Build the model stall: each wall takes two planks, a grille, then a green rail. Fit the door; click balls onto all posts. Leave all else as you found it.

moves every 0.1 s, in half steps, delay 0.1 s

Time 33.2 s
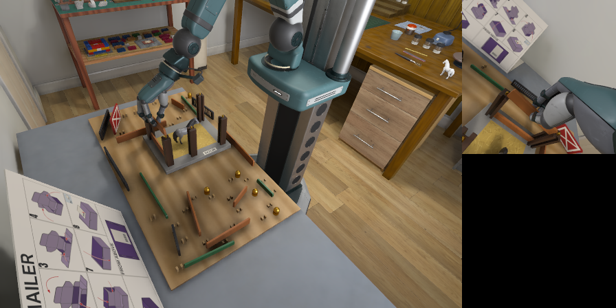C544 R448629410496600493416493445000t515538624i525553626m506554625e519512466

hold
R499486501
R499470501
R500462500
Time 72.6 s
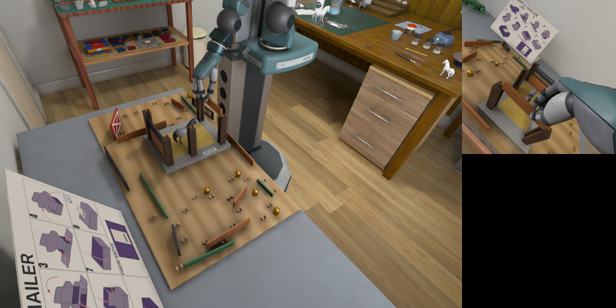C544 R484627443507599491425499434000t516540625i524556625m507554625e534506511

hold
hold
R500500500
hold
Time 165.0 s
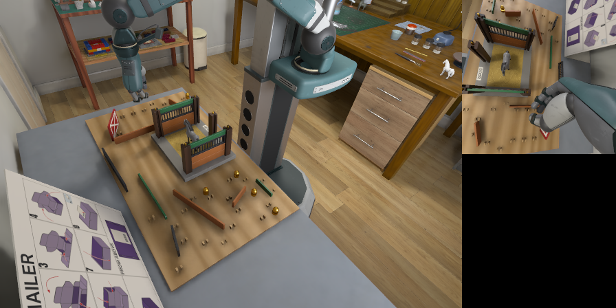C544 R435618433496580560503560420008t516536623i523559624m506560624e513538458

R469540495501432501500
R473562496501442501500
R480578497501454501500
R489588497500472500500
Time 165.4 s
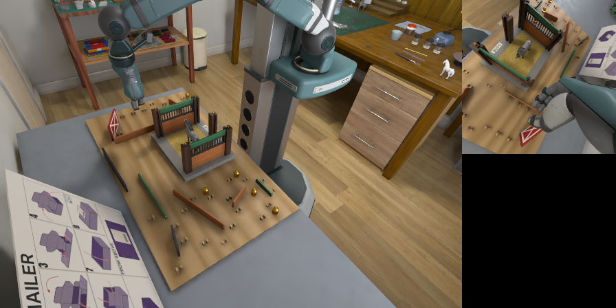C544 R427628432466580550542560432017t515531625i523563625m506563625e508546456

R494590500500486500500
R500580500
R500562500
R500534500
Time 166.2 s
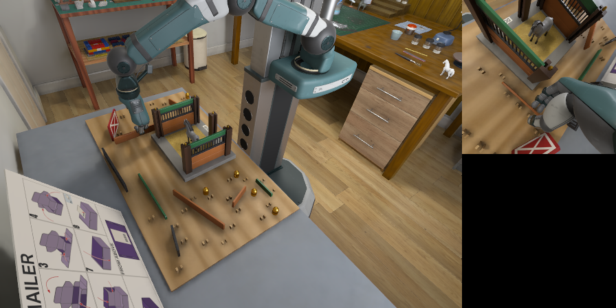C544 R426648431462580547548561436017t515531625i523563625m506563625e504554455

hold
R503516500499498501500
R504532499499494504500
R503538497
R501534499500496503500
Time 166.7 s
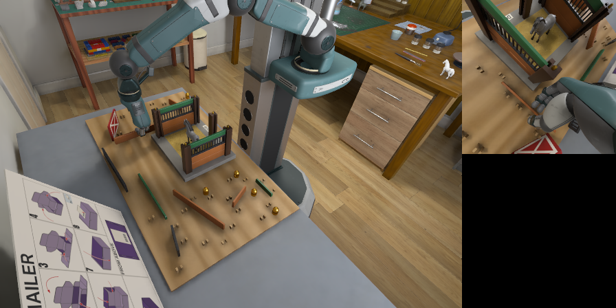C544 R426652431459579545548561437017t515531625i523563625m506563625e504555454

R500530500
R501524501
R500514500
R500506500500500500500
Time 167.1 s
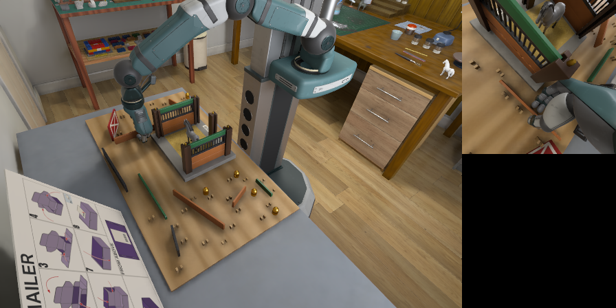C544 R426658431458579545549561438017t515531625i523563625m506562625e503557454

hold
Rt500506500i500495500m500496501
hold
Rt500506500i500495500m500496500
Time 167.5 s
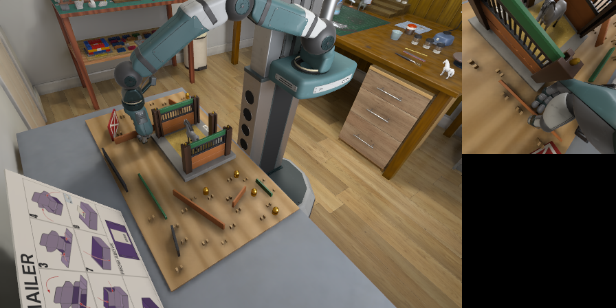C544 R426658431458579545549561438012t515533625i523561626m506560625e503557454

Rt500506500i500494500m500494500
Rt500505500i500494500m500494500
Ri500494500
Rt501505498i500498499m500498498
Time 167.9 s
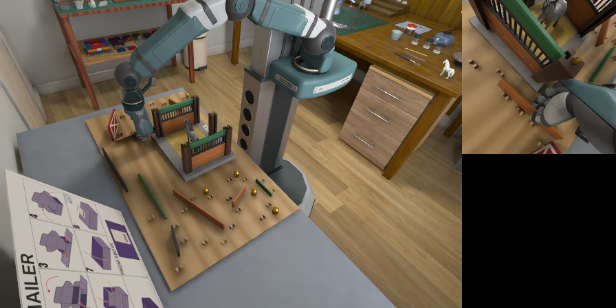C544 R426659431458579545549561438003t515538625i524556626m507556626e503557454

Rt501511496i499496498m499497497
Rt502517493i498494496m499495496
Ri498493497m499494497
Ri498491497m500492497
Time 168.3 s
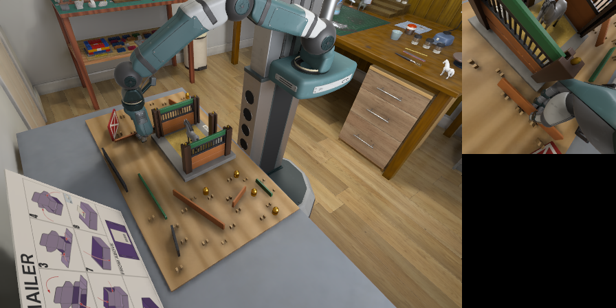C544 R426659431458579545549561438001t515539624i524556626m506555625e503557454

Rt501514495
Rm500492496
hold
hold
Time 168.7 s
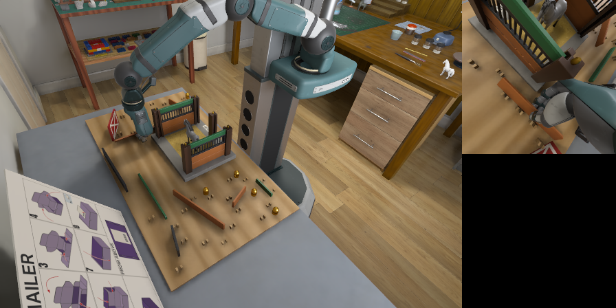C544 R426659431458579545549561438001t515539624i524555626m507555626e503557454

R500472500t502520492i498490495m499491495
R500444500t502521491i498489495m498490495
R500422500
R503414500
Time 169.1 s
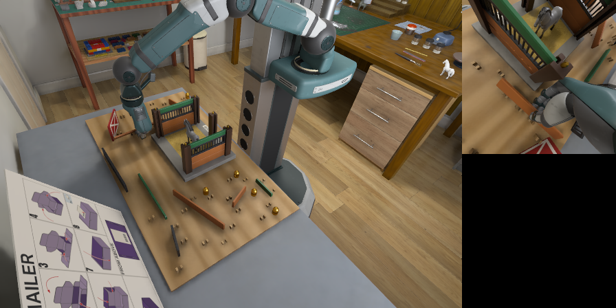C544 R426653431458579545549561438000t515539624i524554625m507555625e504554454

R501406499500504500500
R506406497499508501500
R511408491496518507500
R521414484492528511500
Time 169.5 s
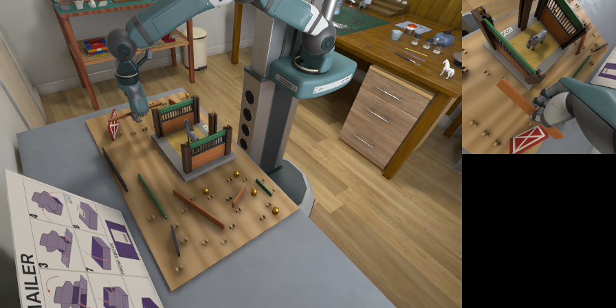C544 R427632431459579546545561435000t515540624i525554625m505555625e511542457

R531430477487544516500
R539450471480556517500
R544472470478560517500
R544486470473562516500
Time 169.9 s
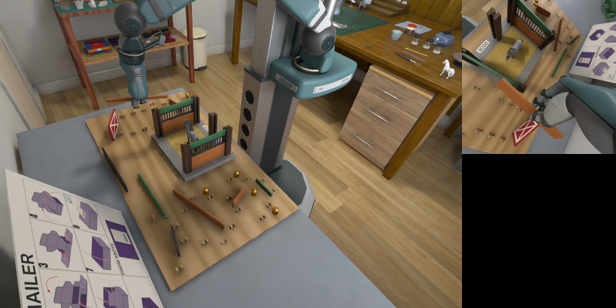C544 R433620426464579550519558421000t515540624i525554625m505555625e518532458

R544494470469562514500
R544496470465560513500
R546498470463558512500
R546498470460558509500
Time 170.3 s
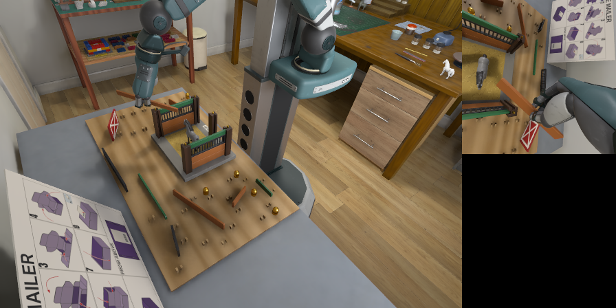C544 R443618419478588543471536411000t515540624i525554625m505555625e531520461

R546498473458556506500
R545498474455554506500
R544498476455550503500
R539500477455546500500
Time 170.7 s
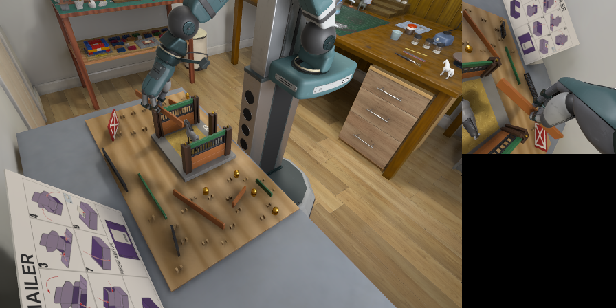C544 R452618414485596524439511421000t515540624i525554625m505555625e538515463

R528514483466532500500
R518526490480518500500
R508522494492508500500
Rt503521492i496489496
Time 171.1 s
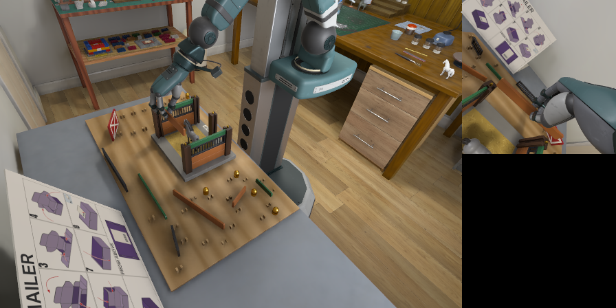C544 R458621410488599504422493438000t515540624i525554625m505555625e542513464

hold
hold
R499514501500502497500
R497526503500506494500
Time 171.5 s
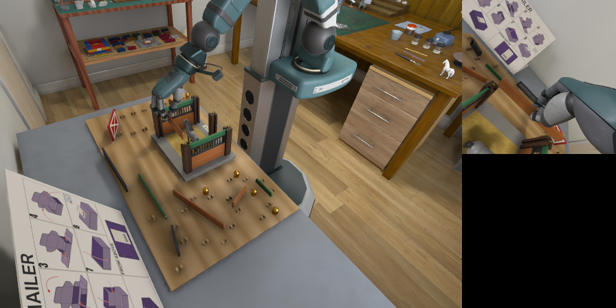C544 R458622409488599502421492439000t515540624i523555626m505555625e541514464

R497524503499504496500
R499514501
R501510501
R501508501
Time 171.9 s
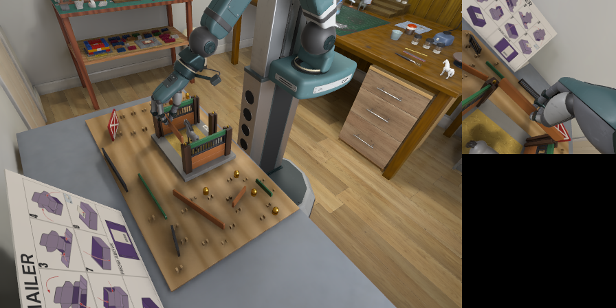C544 R458626410491600502420494441000t515540624i522555626m505555625e539515462

R504508499
R507510496
R504510496
R499512496
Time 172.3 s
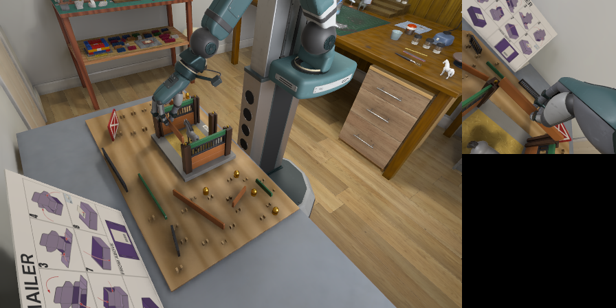C544 R459626409490600501420493441000t514540624i522555626m505555625e539515462

R497512500
R499514504
hold
hold
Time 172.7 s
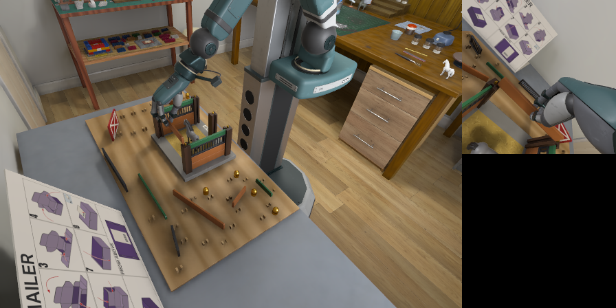C544 R458626409490599501420493440000t514540624i522555626m505555625e539515462

R500502503
R500490503
R500480503
R501474501
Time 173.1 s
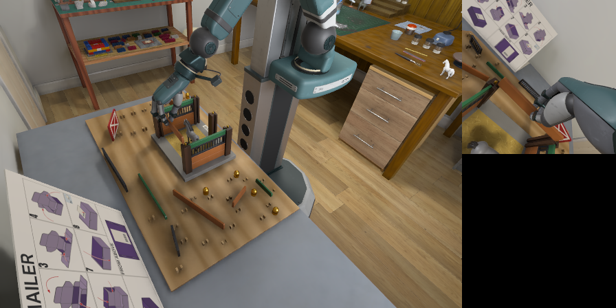C544 R458625409491600502420494441000t514540624i522555626m505555625e540515463

R500482500
hold
hold
hold
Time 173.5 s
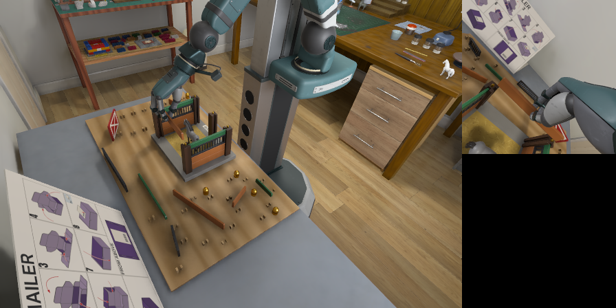C544 R458622409491600502420494441000t514540624i522555626m505555625e541514463

R503502500500496506500
R503506500500494511500
R503510500500494508500
R501510501
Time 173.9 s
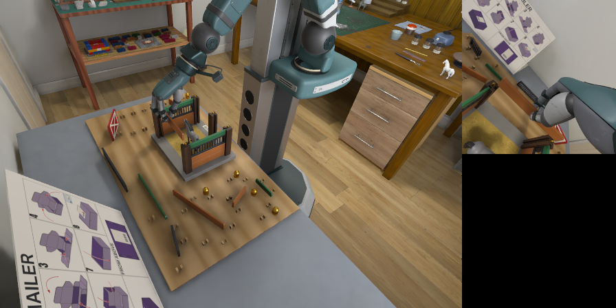C544 R458623409487599502422491439000t514540624i522555626m505555625e541514463

R500512500
R500512500t502520492i499487495
R500512500
R500510500
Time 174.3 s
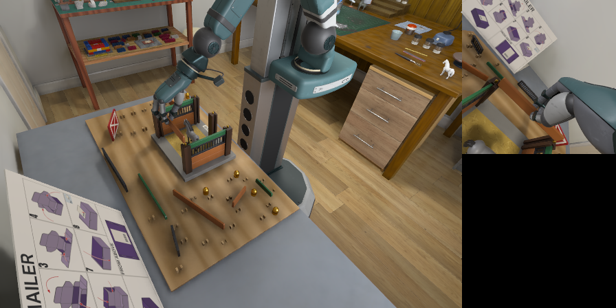C544 R458625409485599502422490438000t514540624i523555626m505555625e540515463

R504510499
R508510497499500499500
R504508496
R499506493
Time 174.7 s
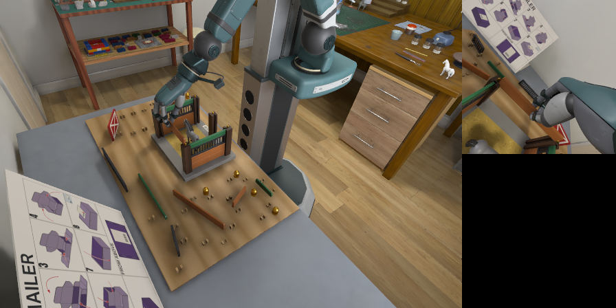C544 R459627409486599501422489438000t514540624i525555626m505555625e539515462

R499508496
R500508500
R501504501
Ri496487494
